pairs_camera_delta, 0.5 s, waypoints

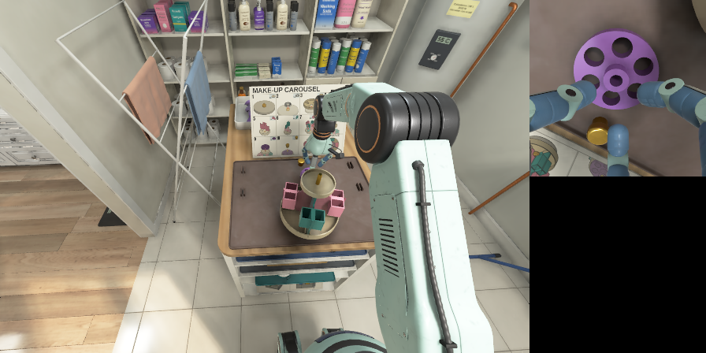R 191 -45 822, 0 64 77, -98 14 -11, 36, tips 0 -27 146, 22 13 145, -22 13 146. Base. Camera 1533, 0 -64 -76

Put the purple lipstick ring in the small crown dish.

position x=+2 y=+11 z=+11 rotation rx=+0.1 ry=+0.0 rz=+0.0 grip=+6 thumb thumb_x=+0 thumb_y=-2 thumb_z=+1 index index_x=+3 index_y=+2 index_z=+1 middle middle_x=-3 middle_y=+2 middle_z=+1
